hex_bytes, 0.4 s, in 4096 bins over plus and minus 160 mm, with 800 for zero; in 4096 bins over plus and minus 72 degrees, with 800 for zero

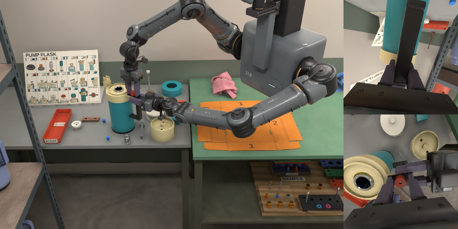R -205 891 1483, 0 100 0, 86 0 -52, 37. L -203 926 1483, -85 9 52, -52 0 -85, 29. Base. Camera 1876, -2 57 82, 100 3 0

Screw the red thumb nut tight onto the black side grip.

8038067FE7FB8003409C8800800800800800800C83800800800
